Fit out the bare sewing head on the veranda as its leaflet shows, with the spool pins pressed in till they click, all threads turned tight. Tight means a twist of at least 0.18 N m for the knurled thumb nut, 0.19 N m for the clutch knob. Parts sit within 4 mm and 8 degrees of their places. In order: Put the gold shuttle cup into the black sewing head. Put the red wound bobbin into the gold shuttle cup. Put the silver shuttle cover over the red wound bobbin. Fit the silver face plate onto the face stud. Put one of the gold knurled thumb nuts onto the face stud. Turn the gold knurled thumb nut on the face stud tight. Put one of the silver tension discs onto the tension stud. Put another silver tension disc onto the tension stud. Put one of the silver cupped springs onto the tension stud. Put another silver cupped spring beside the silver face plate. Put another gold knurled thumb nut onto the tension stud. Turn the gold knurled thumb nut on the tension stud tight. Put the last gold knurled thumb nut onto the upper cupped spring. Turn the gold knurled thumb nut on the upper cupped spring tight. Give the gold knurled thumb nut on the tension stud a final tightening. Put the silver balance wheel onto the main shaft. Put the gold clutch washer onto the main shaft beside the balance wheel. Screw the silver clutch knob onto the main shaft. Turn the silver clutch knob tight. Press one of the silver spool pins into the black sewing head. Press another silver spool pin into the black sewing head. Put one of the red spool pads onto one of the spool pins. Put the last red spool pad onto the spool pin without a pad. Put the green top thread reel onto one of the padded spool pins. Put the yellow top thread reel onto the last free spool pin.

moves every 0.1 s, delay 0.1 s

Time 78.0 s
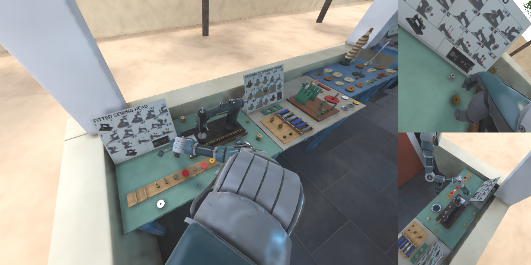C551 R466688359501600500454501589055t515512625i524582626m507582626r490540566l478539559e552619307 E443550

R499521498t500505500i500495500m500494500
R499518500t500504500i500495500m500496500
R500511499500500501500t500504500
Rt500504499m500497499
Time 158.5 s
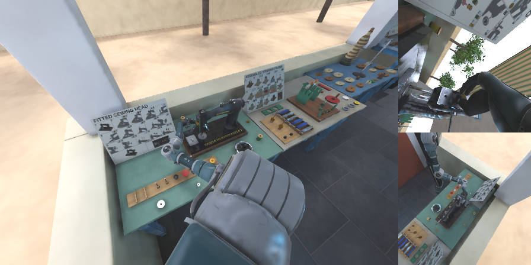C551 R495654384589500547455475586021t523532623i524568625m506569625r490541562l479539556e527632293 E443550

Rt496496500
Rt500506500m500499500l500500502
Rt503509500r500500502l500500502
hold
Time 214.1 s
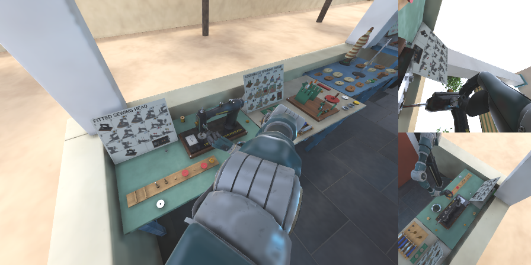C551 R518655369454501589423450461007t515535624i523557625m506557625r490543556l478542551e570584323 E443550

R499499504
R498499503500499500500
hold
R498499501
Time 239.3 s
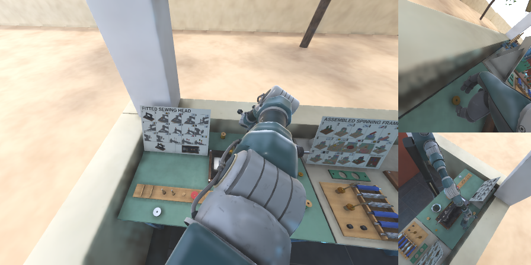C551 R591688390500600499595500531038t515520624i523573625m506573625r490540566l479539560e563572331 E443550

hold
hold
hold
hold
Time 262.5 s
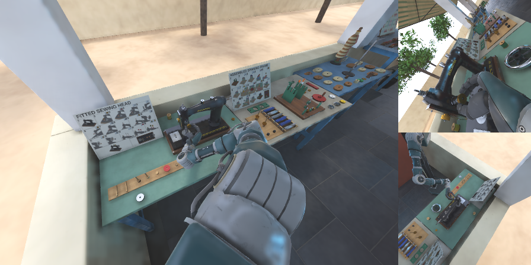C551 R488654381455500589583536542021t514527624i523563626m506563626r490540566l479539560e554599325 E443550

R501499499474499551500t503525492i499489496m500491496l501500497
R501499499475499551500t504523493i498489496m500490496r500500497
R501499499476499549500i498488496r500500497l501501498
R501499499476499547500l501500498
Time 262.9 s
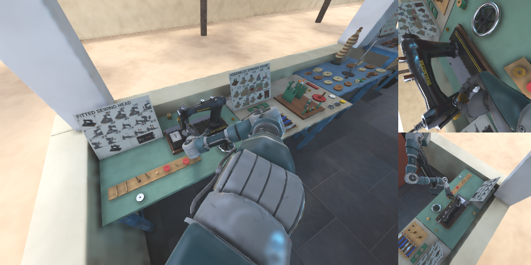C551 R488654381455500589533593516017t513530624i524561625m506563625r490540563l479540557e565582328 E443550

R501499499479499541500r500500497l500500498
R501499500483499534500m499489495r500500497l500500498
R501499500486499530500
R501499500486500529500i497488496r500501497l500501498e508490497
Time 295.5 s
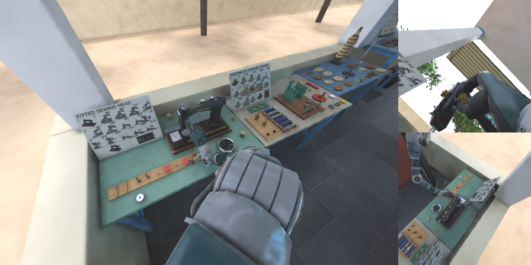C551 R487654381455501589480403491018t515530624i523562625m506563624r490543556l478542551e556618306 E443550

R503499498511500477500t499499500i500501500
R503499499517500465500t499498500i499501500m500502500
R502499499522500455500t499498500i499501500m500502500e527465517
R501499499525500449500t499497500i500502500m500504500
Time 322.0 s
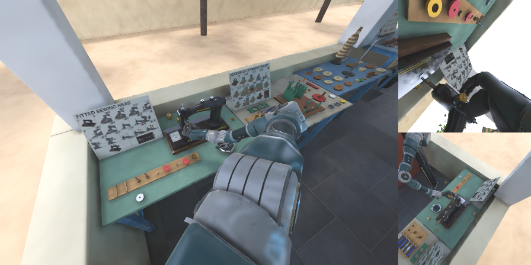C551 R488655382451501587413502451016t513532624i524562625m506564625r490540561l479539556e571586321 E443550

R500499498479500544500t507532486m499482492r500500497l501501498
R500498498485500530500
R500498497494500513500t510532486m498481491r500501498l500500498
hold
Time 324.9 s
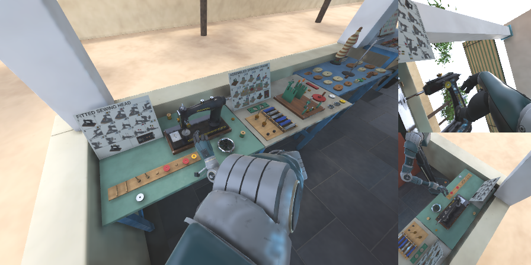C551 R504656364496519598449415514039t515520624i524574626m506574626r490540564l478539559e576610295 E443550

R514501494486523511500l501500501
R515501494486523512500
R516501494486523513500
R517501494486522513500
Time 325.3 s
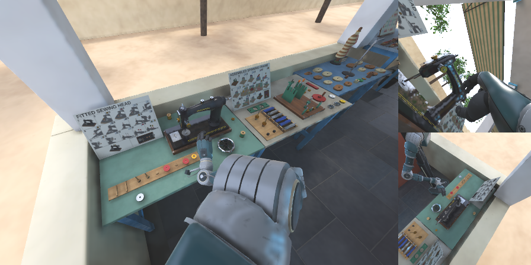C551 R511657361524540589473415545039t515520624i524574626m506574626r490540566l479539560e575617285 E443550

R519500494487521513500
R520500493487521514500
R522501493487521515500e494508486
R523501493487520516500e496506487
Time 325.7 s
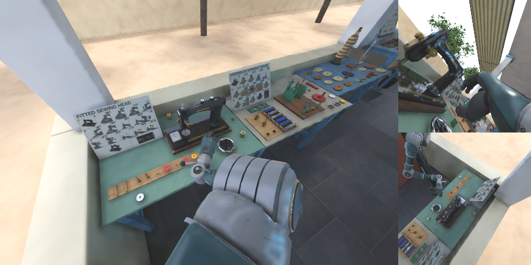C551 R520659358539562568506424565039t515520624i524574626m506574626r490540566l479539560e572622277 E443550

R525501494487520517500e497505487
R526502493487520518500
R527502492487519518500
R529502491487519518500
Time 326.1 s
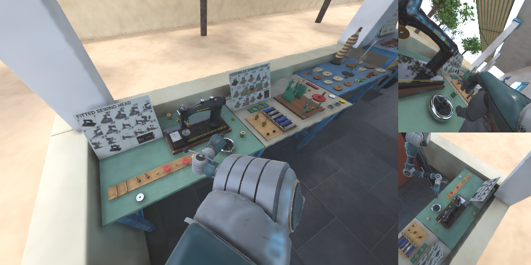C551 R531661355535585539547447571039t515520624i524574626m506574626r490540566l479539560e570624269 E443550

R531502491487519518500
R533504490488519518500e500501488
R536505489488518518500e502499488
R541505487488518517500e503498486
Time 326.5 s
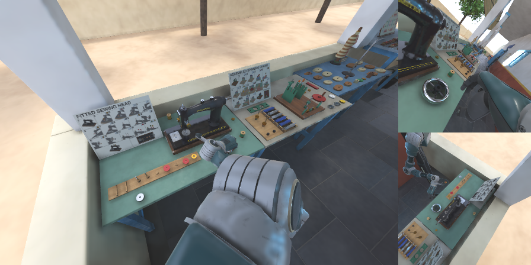C551 R544663350518597515576476561039t515520624i524574626m506574626r490540566l479539560e570625263 E443550

R543505484489516515500e504497484
R537505485492511510500e507495485
R527504488496506505500
R514502493
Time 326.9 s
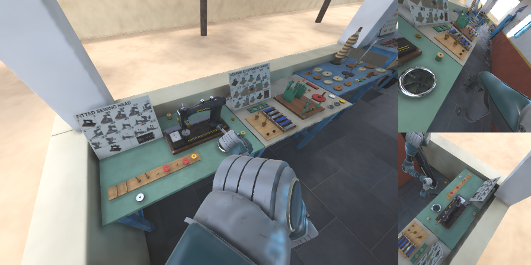C551 R558665344502600500588499547039t515520624i524574626m506574626r490540566l479539560e572624257 E443550

hold
R499499500500500500500
hold
hold
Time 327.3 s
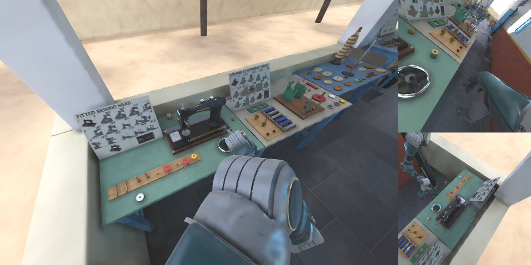C551 R562666343500600499589501545039t515520624i524574626m506574626r490540566l479539560e573623255 E443550

R499500499
hold
R498501499
R498501500
R498501500
hold
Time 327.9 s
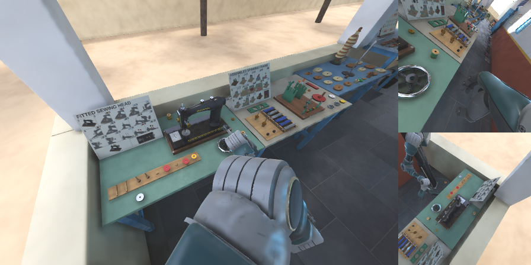C551 R562666343500600498589501545039t515520624i524574626m506574626r490540566l479539560e572623255 E443550

hold
hold
B498496504
B494490512
B488481523
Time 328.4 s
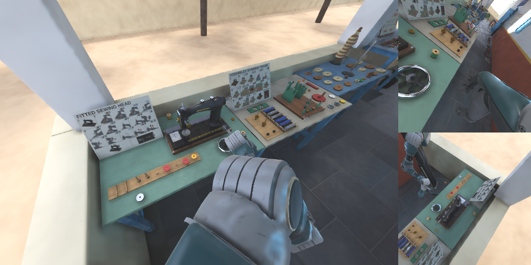C551 R562666343500600499589501545039t515520624i524574626m506574626r490540566l479539560e573623256 E443550

B483473532
B479465541
B476460548
B474455554
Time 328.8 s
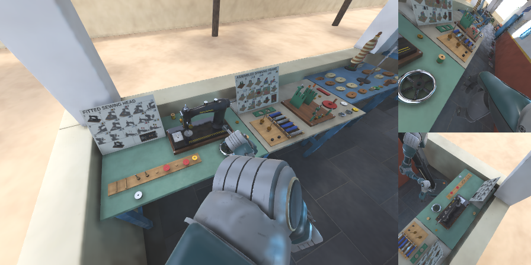C551 R562666343500600498589501545039t515520624i524574626m506574626r490540566l479539560e573623256 E443550

B472451558
B471448561
B470447563
B470448562
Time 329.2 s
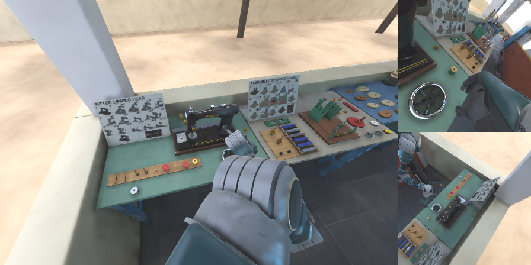C551 R562666343500600499589501545039t515520624i524574626m506574626r490540566l479539560e572623256 E443550

B471450560
B473453556
B476457551
B479463544
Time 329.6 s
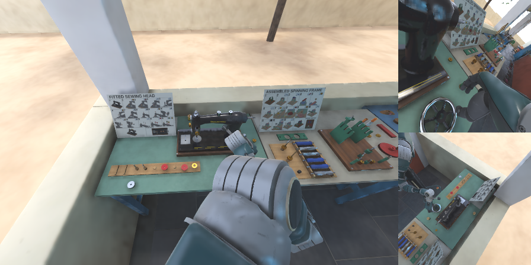C551 R562666343500600499589501545039t515520624i524574626m506574626r490540566l479539560e572623255 E443550

B482470536
B486478527
B491486517
B496494508
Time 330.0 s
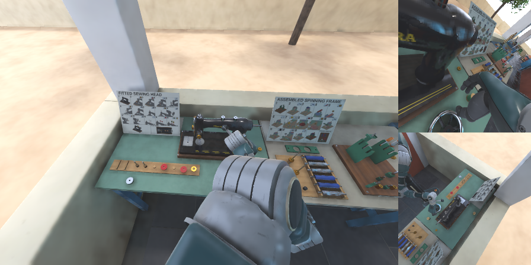C551 R561666342500600498589501545039t515520624i524574626m506574626r490540566l479539560e571623255 E443550

hold
hold
hold
hold
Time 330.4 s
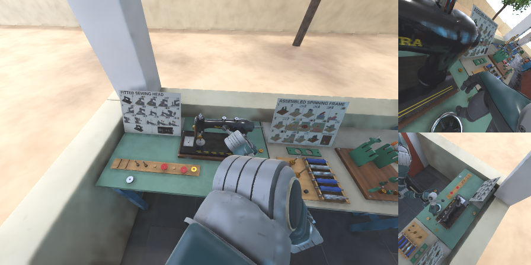C551 R562666343500600499589501545039t515520624i524574626m506574626r490540566l479539560e573623255 E443550

hold
hold
hold
R510501505499499501500
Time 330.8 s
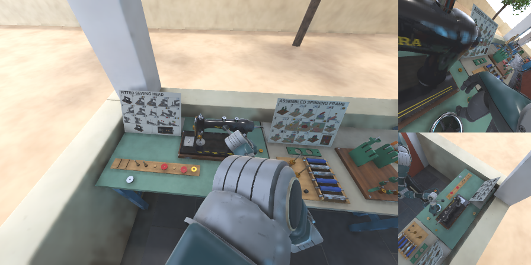C551 R562666343500600498589501545039t515520624i524574626m506574626r490540566l479539560e572623255 E443550

R522502510498496504500
R535497515494491509500
R542489516491486513500
R544481517489482516500
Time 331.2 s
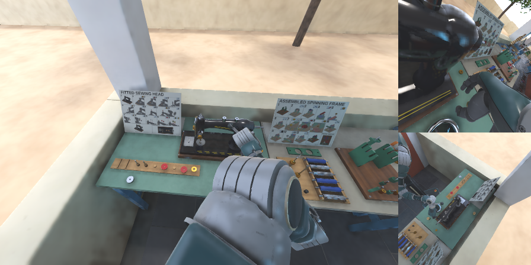C551 R570667346494600494586509550039t515520624i524574626m506574626r490540566l479539560e577620257 E443550

R541479515490480517500
R536485516494477513500
R532496517499475508500
R528509518505474502500
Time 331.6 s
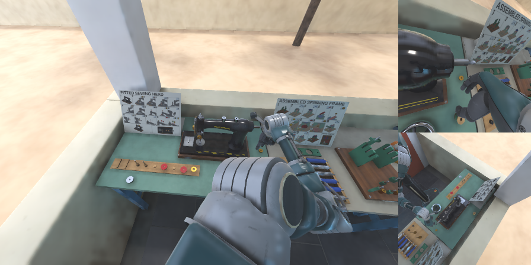C551 R587660353476594476564534569039t515520624i524574626m506574626r490540566l479539560e587609264 E443550

R524519518510474497500
R519528517514475493500
R515534516516477491500
R513542514517479491500
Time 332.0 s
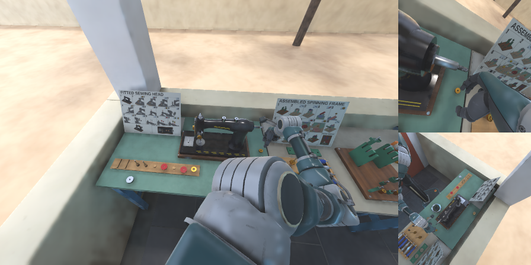C551 R599668361488598482531521593039t515520624i524574626m506574626r490540566l479539560e588608266 E443550

R511546512515481492500
R507542507510487494500
R502531503506494496500
R498517500
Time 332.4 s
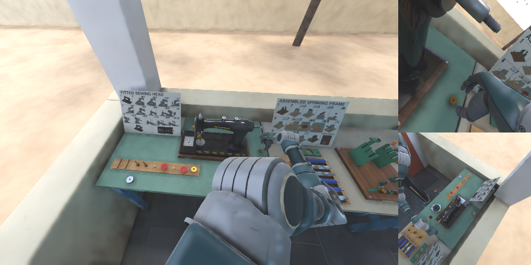C551 R605685367500600497510503599039t515520624i524574626m506574626r490540566l479539560e584612268 E443550

R497506499
R498501499500499500500
hold
hold
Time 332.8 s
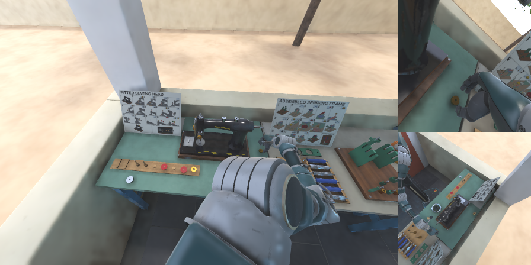C551 R605688367500600499509501600039t515520624i524574626m506574626r490540566l479539560e584613268 E443550

R497508500
R497517500
R497521499
R498518500
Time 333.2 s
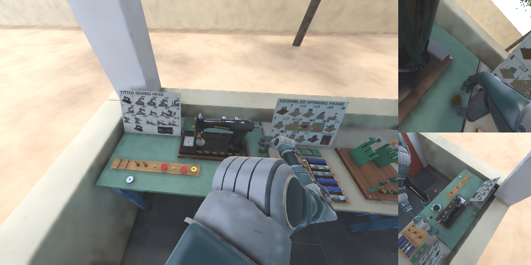C551 R604692367500600499509501600039t515520624i524574626m506574626r490540566l479539560e582614270 E443550

R498511499
hold
R498500499
hold
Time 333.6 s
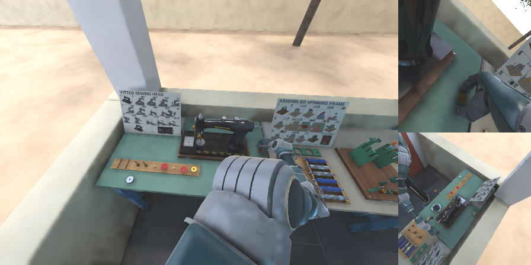C551 R604697366500600499509501600039t515520624i524574626m506574626r490540566l479539560e581615271 E443550

Ri500499500
hold
Rt500506500i500494500m500494500
Rt500510500
Rt500505500i500494500m500494500
Rt500505500i500494500m500494500
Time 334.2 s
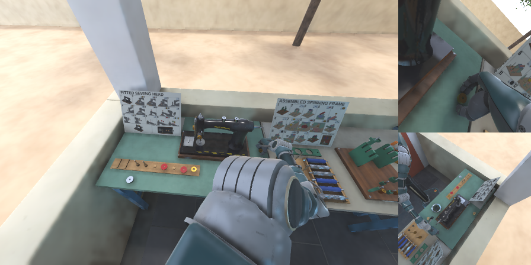C551 R604697367500600499509501600030t515524625i524570626m506569626r490540566l479539560e581615272 E443550

R499501500t500504499i499497499m500498499
Rt501513497i499494498m500494498r500500498l500500498
Rt502522493i499490497m500491496r500500497
Rt502522493i499490497m500490496l500500497
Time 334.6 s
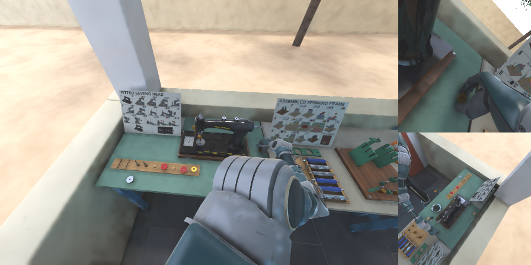C551 R604697367500600498509502600021t515528624i523564625m506564625r490540566l479539559e581615272 E443550

Rr500500497
Rt502519494i498490497r500500497l501501498
R497494499t502518494l501501498
R496484498500499500500t502517495i498491498m500492497r500500497l501501498
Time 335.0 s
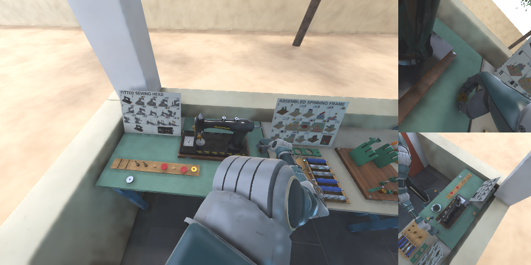C551 R604697367500600499509501600018t515530624i524563625m506563624r490540562l479540556e581615272 E443550

R492472494501496503500t502516495m500493497l500500498
R484463487502492506500t502515496i499492498r500501497l500500498
R476459480503487509500t502513497i499493498m499494498l500500498
R471460477504484511500t502511497i499494498m499495498r500501498l500501498
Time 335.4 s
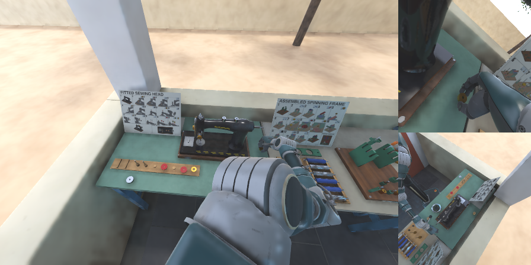C551 R601688364496600500503500600018t515530624i524563625m506563624r490540559l479540554e584612265 E443550

R469462476504483513500t501510497i499495498m500496499
R467465475504482514500t501509498m500497499r500501499l500501499
R466466475504481515500t501508498
R465467474504481515500t501509498r499501499
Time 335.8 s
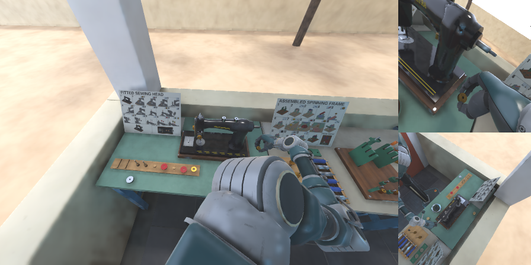C551 R586670353477597503477492597019t515530624i524563625m506563625r490542557l478542552e588608251 E443550

R464467476504480515500t501510497m500496498r499501499
R462467478504479514500t501512497i499494498m500495498
R460466483505478512500
R458466488505477510500
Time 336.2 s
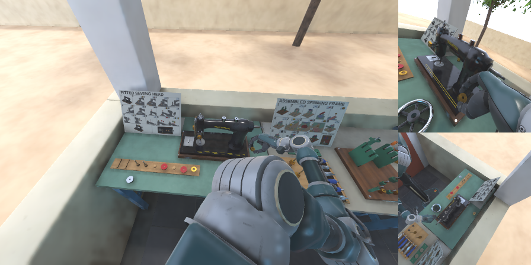C551 R571656344458591499454480586018t515530624i524563625m506563624r490543556l478542551e587608247 E443550

R457466495505476507500t502513496i499493498m500494498
R456466501505475504500
R455466507506474501500
R454467513507474499500e509491544
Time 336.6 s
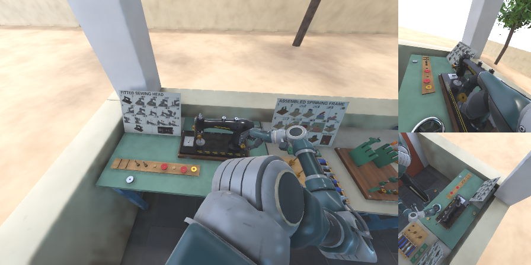C551 R556643342452587491433470568018t515530624i524563625m506563625r490543556l478542551e589607252 E443550

R455469518507475496500
R456470523508475494500
R457471527509476492500
R458473530509476491500
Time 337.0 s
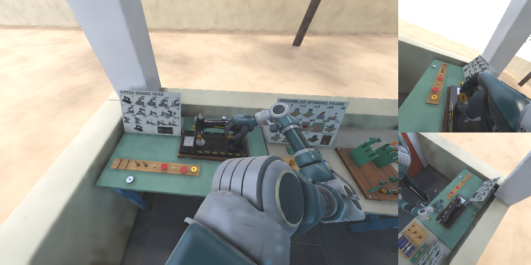C551 R538630349461591484412468535018t515530624i524563625m506563625r490543556l478542551e591602272 E443550

R459475531509477490500t501512497
R459476532510477489500e484466570
R459479533510476489500e479460567
R459482533510476489500e473456564
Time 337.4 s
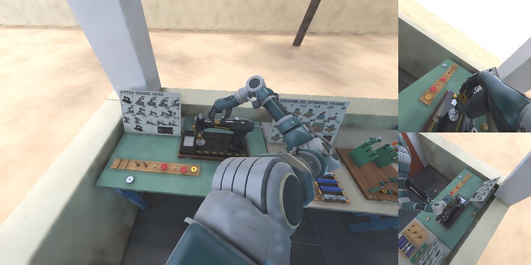C551 R522620362480597487402480499018t515530624i524563625m506563625r490543556l478542551e587592299 E443550

R463487530510478490500e471456555
R469495524509481492500e472457544
R478503517506486495500
R488509510504492497500
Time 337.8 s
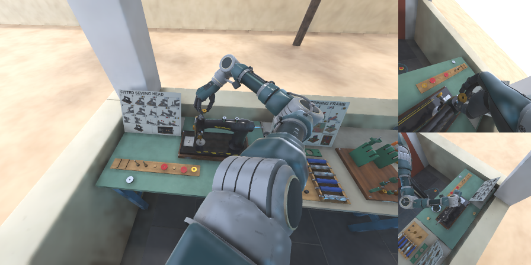C551 R508616375497600496406496466018t515530624i524563625m506563625r490543556l478542551e576574322 E443550

R496510503
R500506499501499500500
hold
hold
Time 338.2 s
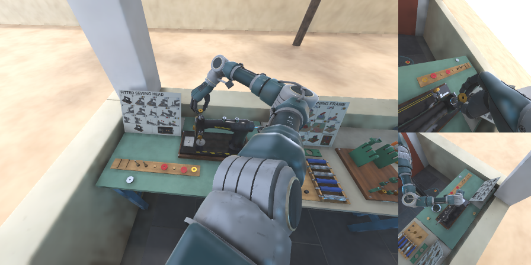C551 R505619378500600499409500458018t515530624i524563625m506563625r490543556l478542551e572568327 E443550

hold
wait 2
R500498497t502511497m500495498
hold
R501498497
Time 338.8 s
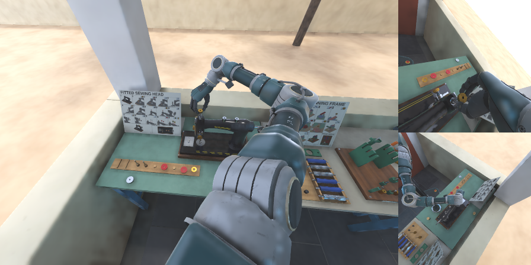C551 R505619378500600499409500458018t515530624i524563625m506563625r490543556l478542551e573568327 E443550

hold
hold
R501503498
R501506497
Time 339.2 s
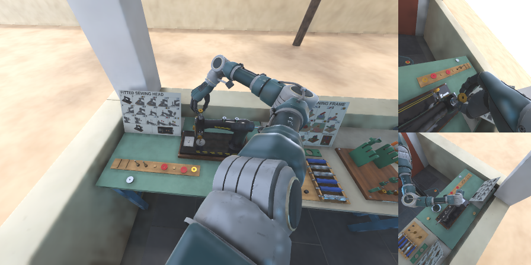C551 R505619378500600499409500458018t515530624i524563625m506563624r490543556l478542551e573568327 E443550

R501508497
R501507498
R501507498
R500506498501501500500
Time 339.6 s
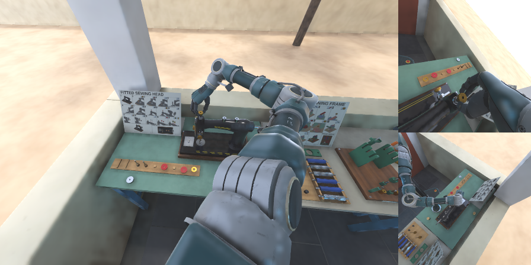C551 R505623378500600499409500458018t516530624i524563625m506563624r490543556l478542551e573569326 E443550

R500504498501508500500
R500501498500517500500
R500500498500531500500e516521481
R500500498500543499500
